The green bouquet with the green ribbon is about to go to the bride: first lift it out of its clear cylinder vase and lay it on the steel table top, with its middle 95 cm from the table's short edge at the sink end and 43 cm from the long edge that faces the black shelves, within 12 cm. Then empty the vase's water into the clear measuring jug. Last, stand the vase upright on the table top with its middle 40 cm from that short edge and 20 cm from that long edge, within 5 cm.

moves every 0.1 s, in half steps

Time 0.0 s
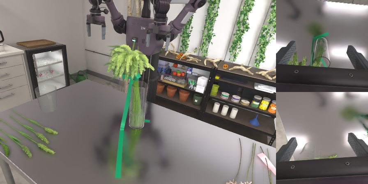C527 R439560541500600500585500447110e440490620 L534562508500600500585500447110e593492557

R499500504 L499498504500500500460
L502504500496502501460
L503516492489504507460
L506528485482506512500
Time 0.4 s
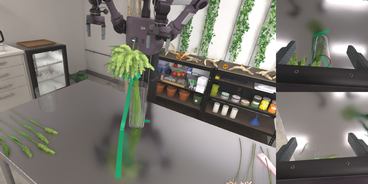C527 R439560541500600500585500447110e440490620 L534565506497600495584500445106e596493556

R501498504 L509540479476510515500
L505548474472512516465
L502554472469512518500
L496556469469512518500
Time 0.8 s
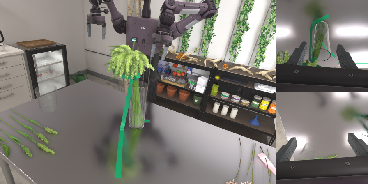C527 R440560541500600500585500447110e440490620 L535576500482595475579498438064e611505555

L490556468469512518500
L486554468469512520500
L486550468469510520500
L488542472473510519500
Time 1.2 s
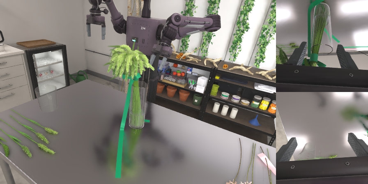C527 R439560541500600500585500447110e439490620 L532588492466584457574495433064e622525552

L489530478478508515500e531594496
L486524484482506514500e519546509
L486522486482506516500e515498526
L482524483477508519500e512474532
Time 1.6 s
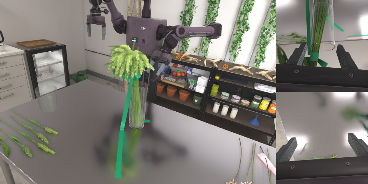C527 R439560541500600500585500447110e440490620 L528594487454572448570494429064e628536554

L482524482474508525500e508472529
L486520482472508527500
L488512486472506527500
L489508492472504527500
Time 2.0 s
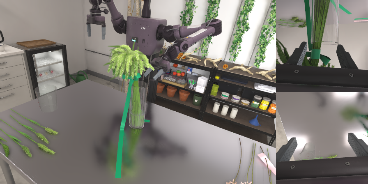C527 R440560541500600500585500447110e440490620 L525598483439550439568494427064e629532559

L490504499471502524500
L491500507471500524500
L490496515473500525500
L495494522473498523500
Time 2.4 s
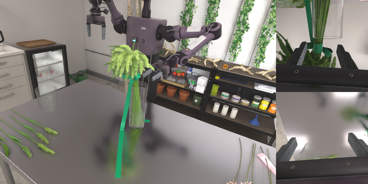C527 R439560541500600500585500447110e439490620 L523598484432525431569491428064e629537556

L499494522475496521500
L500494518482496516500
L500496514487496510500
hold
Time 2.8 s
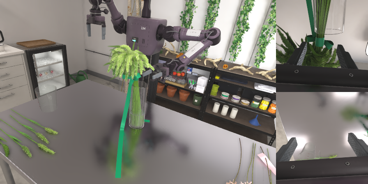C527 R440560541500600500585500447110e440490620 L523598487432509427572490432064e628545552

hold
hold
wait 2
L499496504
L499496506
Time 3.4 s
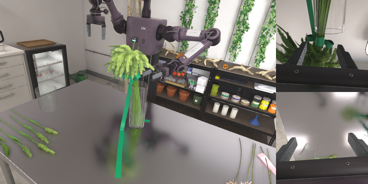C527 R439560541500600500585500447110e440490620 L523598487432509427572490432064e628546552

hold
L499498506
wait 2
L485496490498500502500
L471496476494500503500
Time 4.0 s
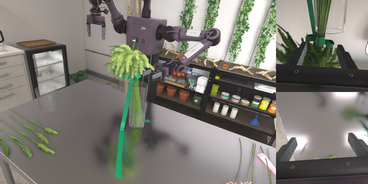C527 R439560542500600500585500447110e440490620 L522597487432508427572490432064e628547551

L460498466493500505500
L457498460495500505500
L455496458496500503500
L455496458496500503500
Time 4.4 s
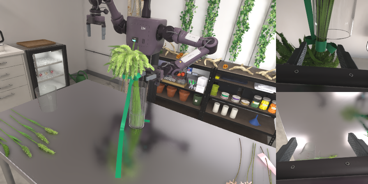C527 R439560541500600500585500447110e440490620 L513597477432502427573489432064e624560547

L459498462
L464496467
L471498474
L477498479
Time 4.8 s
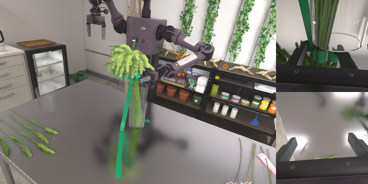C527 R439560541500600500585500447110e439490620 L505597469432501427573489432064e619570543

L484498486
L487498490
hold
L498498502
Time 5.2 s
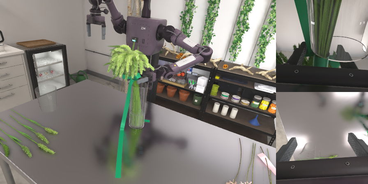C527 R439560541500600500585500447110e439490620 L502597466432501427573489432064e617573542

hold
hold
L499496504500500500460
L499498504500500500460
L499498504498500500460
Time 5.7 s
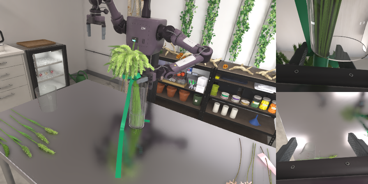C527 R439560541500600500585500447110e440490620 L502597466432501427573489432052e617572542

L499498504498500500460
L500498502500500500460
L500498502500500500464
hold
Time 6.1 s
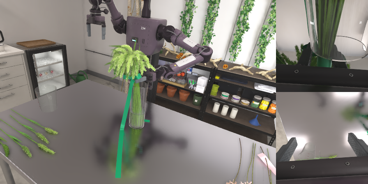C527 R439560541500600500585500447110e440490620 L502597466432501427573488432036e617573542

hold
L499498504502500502500
hold
hold
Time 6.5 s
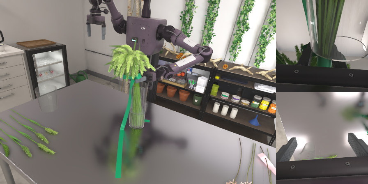C527 R439560541500600500585500447110e440490620 L502597466432501427573488432036e617572542

hold
hold
hold
hold
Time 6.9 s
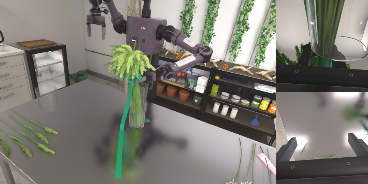C527 R439560541500600500585500447110e440490620 L502597466432501427573488432036e617572542

hold
hold
hold
hold
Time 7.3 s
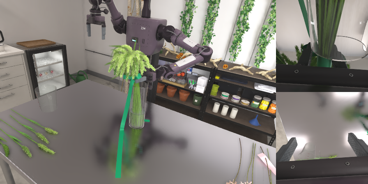C527 R439560541500600500585500447110e440490620 L502597466432501427573488432036e617572542

hold
hold
hold
hold
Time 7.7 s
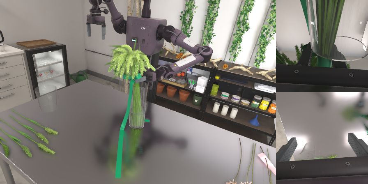C527 R439560541500600500585500447110e440490620 L502597466432501427573488432036e617572542

hold
hold
hold
hold
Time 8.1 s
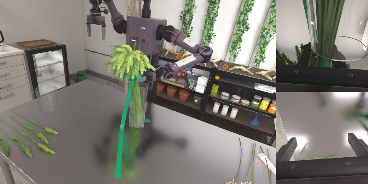C527 R439560541500600500585500447110e440490620 L502597466432501427573488432036e617572542

hold
hold
hold
hold
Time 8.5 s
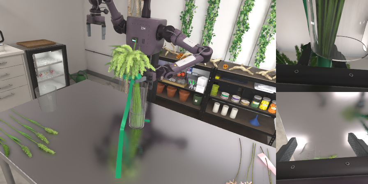C527 R439560541500600500585500447110e440490620 L502597466432501427573488432036e617572542

hold
hold
hold
hold
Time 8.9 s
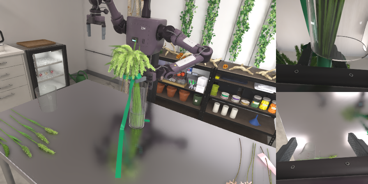C527 R439560541500600500585500447110e440490620 L502597466432501427573488432036e617572542

hold
hold
hold
hold
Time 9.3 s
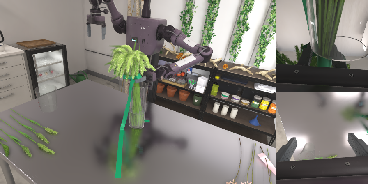C527 R439560541500600500585500447110e440490620 L502597466432501427573488432036e617572542

hold
hold
hold
hold
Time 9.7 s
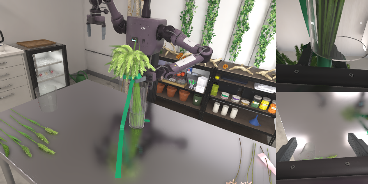C527 R439560541500600500585500447110e440490620 L502597466432501427573488432036e617572542

hold
hold
hold
hold
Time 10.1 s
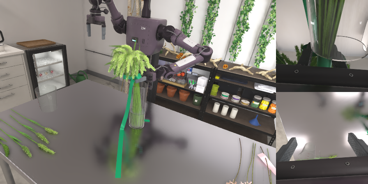C527 R439560541500600500585500447110e440490620 L502597466432501427573488432036e617572542

hold
hold
hold
hold
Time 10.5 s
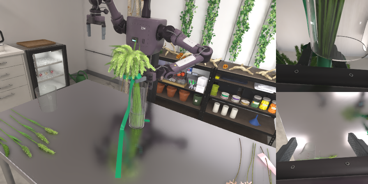C527 R439560541500600500585500447110e440490620 L502597466432501427573488432036e617572542

hold
L497482504
L500464502
L500440502500496502500
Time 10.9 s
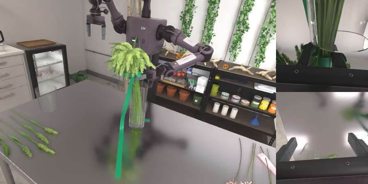C527 R439560541500600500585500447110e440490620 L502593466432501426573489433036e618571542

L499424504
L499404504498496502500
L500392502500496502500
L498388502500496500500
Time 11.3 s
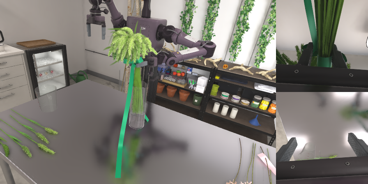C527 R439560541500600500585500447110e439490620 L502572466434501424575489435036e620564542

L497386504500496500500
L499384504500496502500
L500386502500494502500
L498386502e481496477
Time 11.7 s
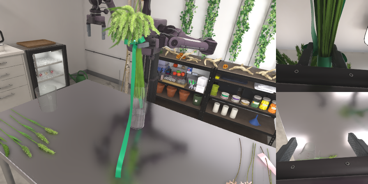C527 R440560541500600500585500447110e439490620 L502549465437501422577488438036e620559541

L497390504500496502500
L497402504500496502500
L497418504
L499436504502498502500
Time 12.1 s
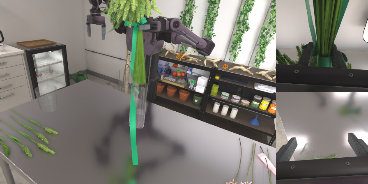C527 R439560541500600500585500447110e439490620 L501531465439501421579488439036e614559535

L499456504500498502500
L499476504
L499490504
hold
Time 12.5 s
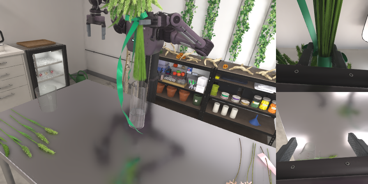C527 R439560541500600500585500447110e439490620 L501525465440501420579489440036e611560533

hold
hold
hold
hold
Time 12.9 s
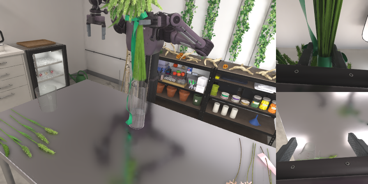C527 R439560541500600500585500447110e439490620 L501525465440501420579488440035e611560533

hold
hold
hold
hold
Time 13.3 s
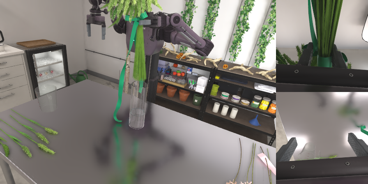C527 R439560541500600500585500447110e439490620 L501525465440501420579489440036e611560533

hold
hold
hold
hold
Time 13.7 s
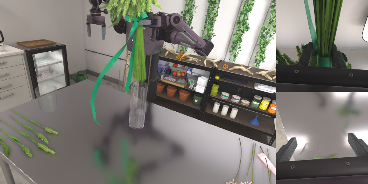C527 R439560541500600500585500447110e439490620 L501525465440501420579488440035e611560533

hold
hold
hold
hold
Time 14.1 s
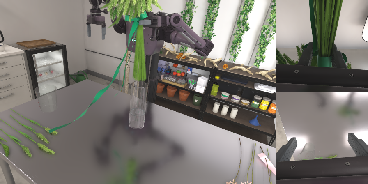C527 R439560541500600500585500447110e439490620 L501525465440501420579489440035e611560533

hold
hold
hold
hold
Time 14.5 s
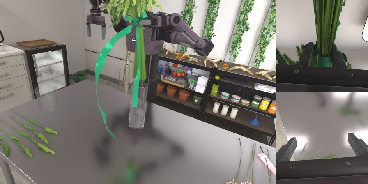C527 R439560541500600500585500447110e439490620 L501525465440501420579489440035e611560533

hold
hold
hold
hold
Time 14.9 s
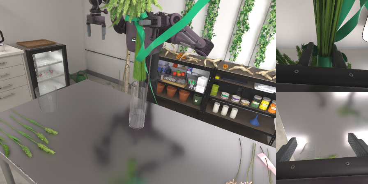C527 R439560541500600500585500447110e439490620 L501525465440501420579488440036e611560533

hold
hold
hold
hold
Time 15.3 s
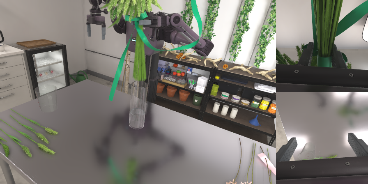C527 R439560541500600500585500447110e439490620 L501525465440501420579488440035e611560533

hold
hold
hold
hold
